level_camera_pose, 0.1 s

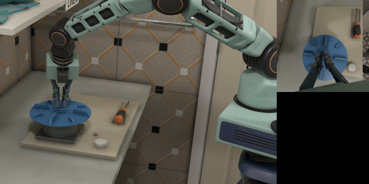R -210 615 1372, -8 93 37, 98 1 20, 8. Base. Camera 752, 3 38 92, 100 -7 0
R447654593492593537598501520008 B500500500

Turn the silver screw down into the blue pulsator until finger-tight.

R447654593492593537598501520023
